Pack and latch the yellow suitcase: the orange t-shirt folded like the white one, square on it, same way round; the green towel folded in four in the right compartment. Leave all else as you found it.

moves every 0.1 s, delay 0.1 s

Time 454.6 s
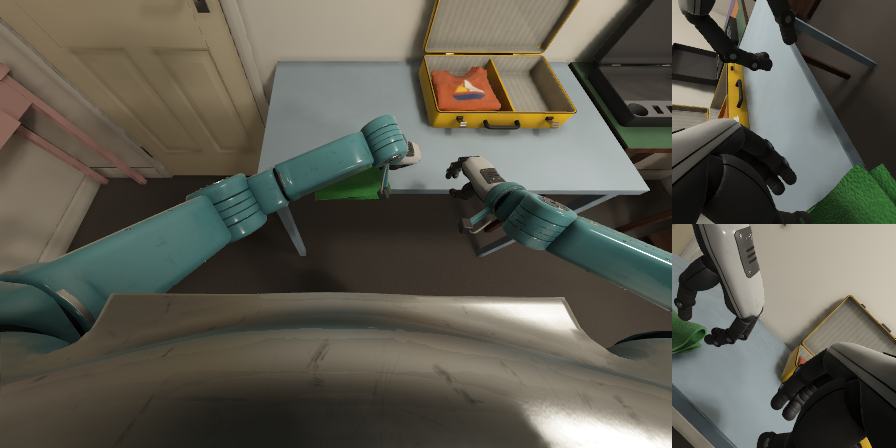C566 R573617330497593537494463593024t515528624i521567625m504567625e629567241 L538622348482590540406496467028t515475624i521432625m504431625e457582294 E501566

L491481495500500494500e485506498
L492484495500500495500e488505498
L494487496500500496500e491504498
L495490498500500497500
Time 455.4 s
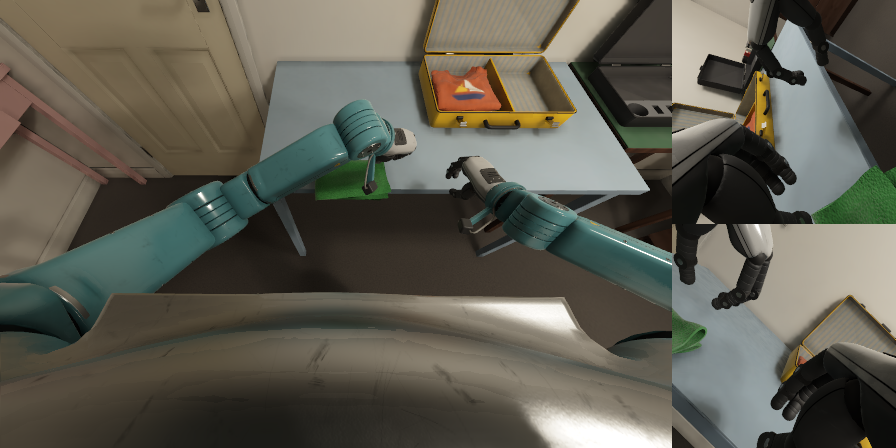C566 R573617330497593537494463593024t515528624i521567625m504567625e629567241 L533611345493591540406507468028t515475624i521432625m504431625e449586293 E501566

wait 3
L500500498500502499500
L501500497499505498500
L501500495499507497500
L501499494499508496500e489498503
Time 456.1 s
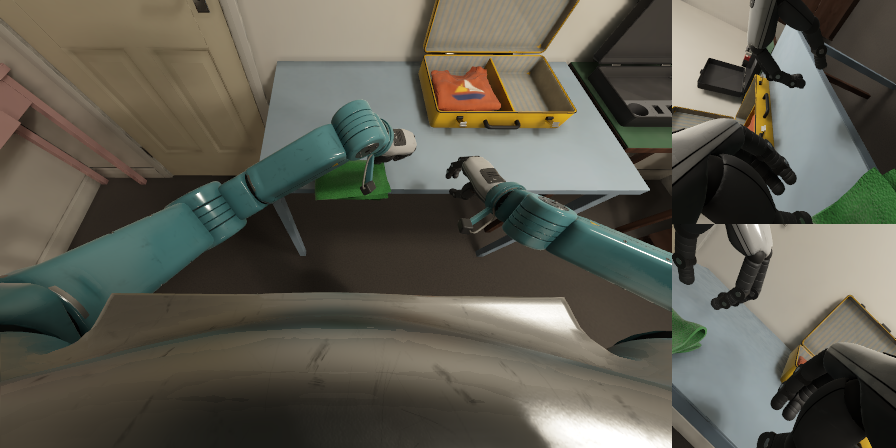C566 R573617330497593537494463593024t515528624i521567625m504567625e629567241 L533611344496592540405509471028t515475624i521432625m504431625e448586293 E501566

L501498491499510495500e485497503
L500496490498512494500e483497503
L500494488498514492500e481498503
L500491486498514490500e478497502
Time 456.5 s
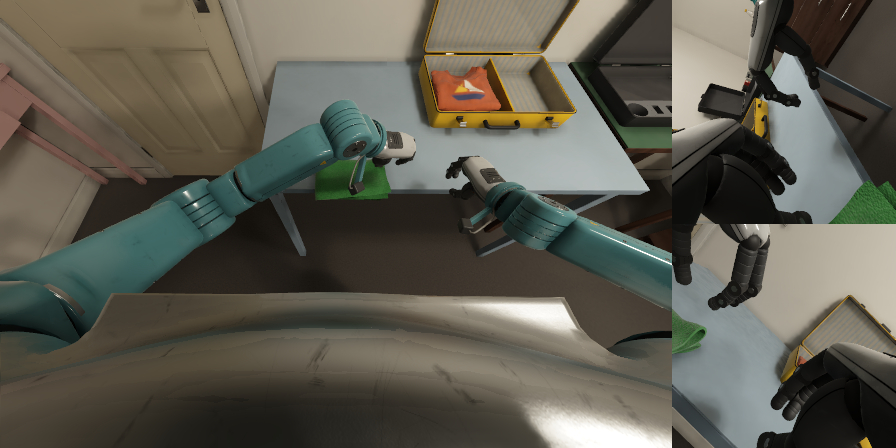C566 R573617330497593537494463592024t515528624i521567625m504567625e629567241 L534610341507592538402515484028t515475624i521432625m504431625e442585294 E501566

L498488485499514488500e476496502
L496485484499514487500e474495501
L494482484498513485500e472495500
L492477485498511483500e470493500
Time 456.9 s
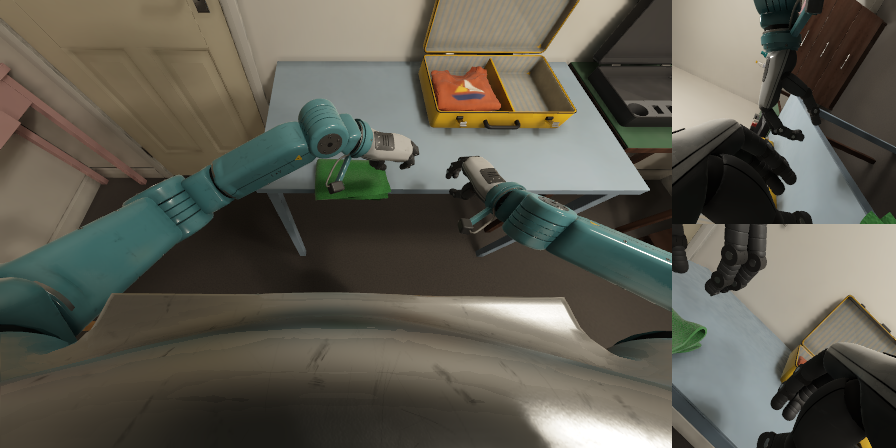C566 R573617330497593537494463593024t515528624i521567625m504567625e629567241 L534604334533589532406533506028t515475624i521432625m504431625e429583295 E501566

L489473486498509482500e469491499
L486469488498507481500e468490497
L483467492498504480500e467489495
L480465497498500479500e466488494
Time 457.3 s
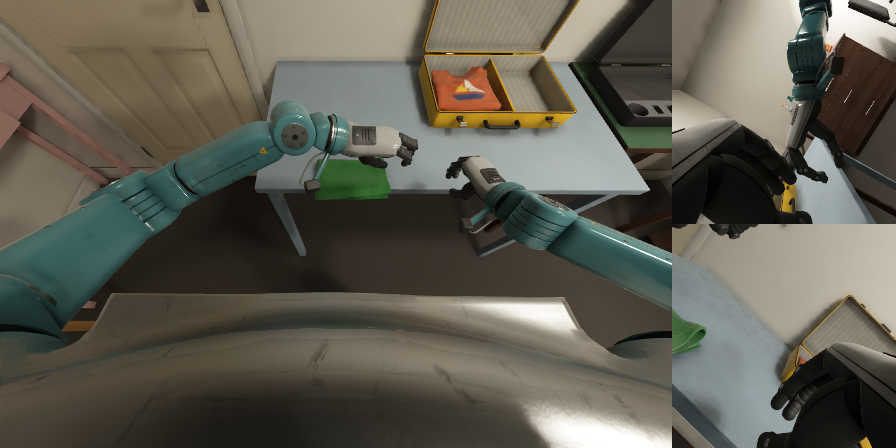C566 R573617330497593537494463592024t515528624i521567625m504567625e629567241 L531594328555579525417553515028t515475624i521432625m504431625e419580294 E501566

L476464502497496480500e466487493
L472465508496492482500e467487491
L468468513495488483500e468486489
L465472517494485486500e468485487
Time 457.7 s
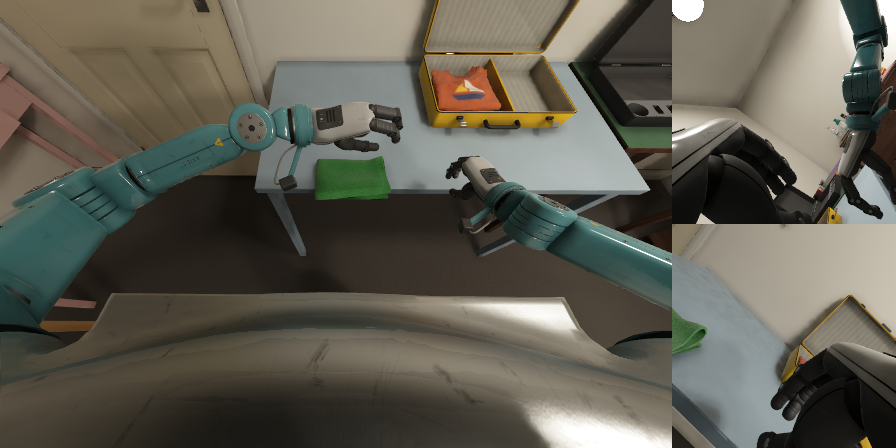C566 R573617330497593537494463593024t515528624i521567625m504567625e629567241 L521578329574562526434575509028t515475624i521432625m504431625e405574292 E501566

L462479521493482489500e470484485
L459485523492480492500e471484484
L456492523491479495500
L453501523489478499500e473483481
